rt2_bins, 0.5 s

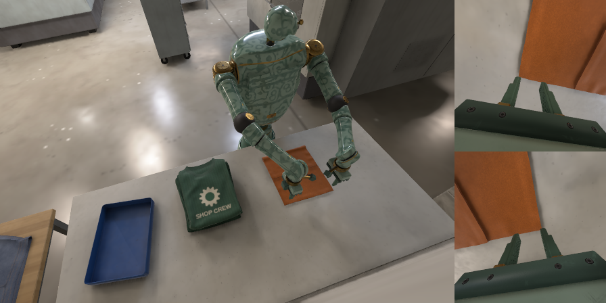R 592 -106 880, 1 1 -100, 100 -4 1, 41. L 601 127 879, 0 0 -100, -100 4 0, 38. Base. Camera 971 -475 1853, -60 13 -79, 31 95 -7

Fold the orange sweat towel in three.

0 128 128 115 128 128 128 161 128 128 115 128 128 128 166 128 128 128
